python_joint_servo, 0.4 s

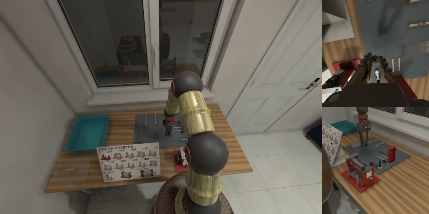R joints 18 25 39 94 1 21 -81, 522 -158 150, 2 0 -100, 87 -49 1, 23. Torso joints 382. Base. Camera 50 153 1092, 60 -31 -74, -46 -89 0
arm.servo_j([0.318, 0.435, 0.677, 1.644, 0.025, 0.366, -1.406])
arm.gripper.move(0.023)
torso.move(0.382)
base.move(0.000, 0.000, 0.000)

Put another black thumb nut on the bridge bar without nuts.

arm.servo_j([0.405, 0.228, 0.718, 1.860, 0.009, 0.332, -2.092])
arm.gripper.move(0.000)
